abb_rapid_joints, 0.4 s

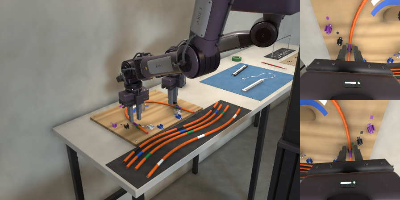R joints 7 0 -17 67 -8 -74 21, 453 -113 824, 0 0 -100, 6 -100 0, 24. L joints 11 -5 -15 62 8 -74 -7, 474 111 826, 0 1 -100, -25 -97 -1, 24. Torso joints 945. Base. Camera -238 825 1385, 60 -68 -43, -76 -65 -3
T_ROB_R: MoveAbsJ [7.3,-0.1,-17.2,67.5,-7.5,-74.3,21.1], vmax, fine, tool0;
T_ROB_R: g_MoveTo 23.5;
T_ROB_L: MoveAbsJ [10.5,-4.9,-14.9,62.4,8.2,-73.9,-6.7], vmax, fine, tool0;
T_ROB_L: g_MoveTo 24.4;
Set_torso [945.0];
Set_base [0.0,0.0,0.0];

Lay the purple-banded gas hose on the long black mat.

T_ROB_R: MoveAbsJ [9.0,-0.5,-17.8,62.2,-6.9,-70.6,20.9], vmax, fine, tool0;
T_ROB_L: MoveAbsJ [12.2,-5.4,-14.0,56.9,7.4,-69.9,-6.6], vmax, fine, tool0;
Set_base [-0.1,-0.1,0.0];
